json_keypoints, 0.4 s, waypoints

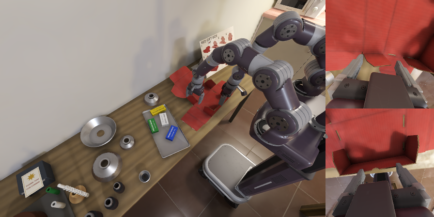R 351 -21 88, 1 0 -100, 8 -100 0, 92. L 504 116 70, -2 0 -100, -100 -9 2, 94. Base. Camera 128 723 844, 46 -40 -79, -66 -75 -1
{"right": {"points": [349.8, -21.3, 208.0, 346.3, 34.6, 88.1, 355.2, -76.9, 88.0]}, "left": {"points": [506.6, 116.0, 190.4, 447.8, 110.7, 71.4, 561.1, 121.1, 69.4]}, "base": [0.0, 0.0, 0.000]}

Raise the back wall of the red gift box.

{"right": {"points": [349.9, -22.2, 198.3, 345.7, 34.0, 78.6, 354.7, -77.4, 78.1]}, "left": {"points": [492.4, 111.6, 189.5, 434.1, 107.0, 70.2, 547.5, 117.4, 68.7]}, "base": [0.0, -0.1, 0.000]}
